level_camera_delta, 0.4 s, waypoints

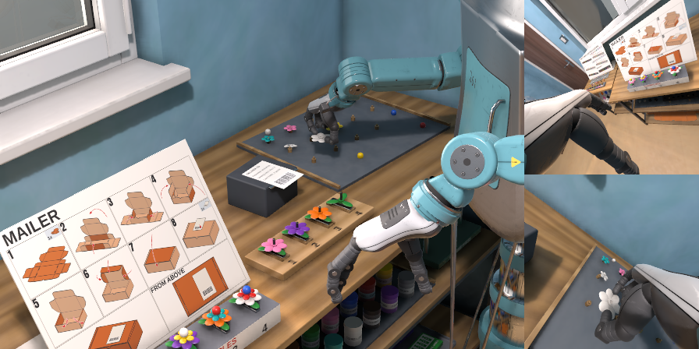R 107 907 1783, 0 100 1, -53 -1 85, 21, tips 17 22 106, 17 71 108, 7 45 64. L 131 677 895, 0 100 -1, 100 0 1, 96, tips 15 12 123, 21 -106 124, 4 -106 125. Base. Camera 971, -2 49 87, 100 4 0

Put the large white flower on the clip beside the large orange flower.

R528481342500472500485t500503499i501495499m500500500 L500500500 B500500500
